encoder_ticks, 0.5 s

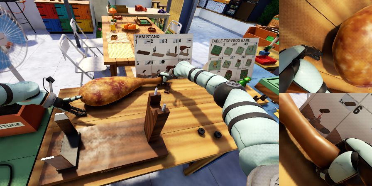R joints 73 59 -72 41 134 -45 -11, 694 -410 11, 2 22 -98, 99 12 5, 3, tips 15 31 101, 18 51 102, 4 42 101. L joints 107 39 -133 63 -146 -65 78, 592 61 69, -21 -97 -9, -7 -8 99, 81, tips 13 19 99, 18 -97 100, 3 -98 101. Torso joints 191. Base. Head -21 34. Camera 179 -33 513, 65 -30 -70, -35 -93 7
2873,2714,1227,2514,3570,1539,1922,3,15,31,101,18,51,102,4,42,101,3262,2489,537,2761,384,1314,2934,81,13,19,99,18,-97,100,3,-98,101,191,0,0,2048,1809,2434

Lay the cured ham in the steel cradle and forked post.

2915,2799,1197,2627,3550,1549,1986,0,16,61,85,17,29,92,4,38,99,3333,2538,538,2840,357,1340,2948,81,13,18,99,18,-98,100,4,-98,100,168,0,0,2048,1808,2435
